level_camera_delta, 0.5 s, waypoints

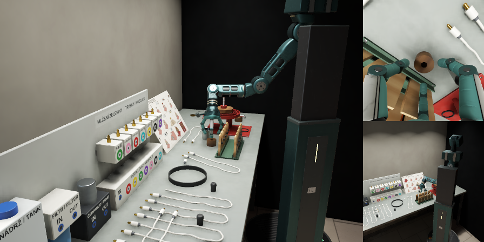R 169 563 1628, 0 100 0, 12 0 99, 70, tips 0 -43 153, 38 22 153, -37 22 152. Base. Camera 637, 0 29 96, 100 1 0

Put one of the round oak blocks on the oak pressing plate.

R499538502500501500501t500501500i499499500m500499500 B500500500
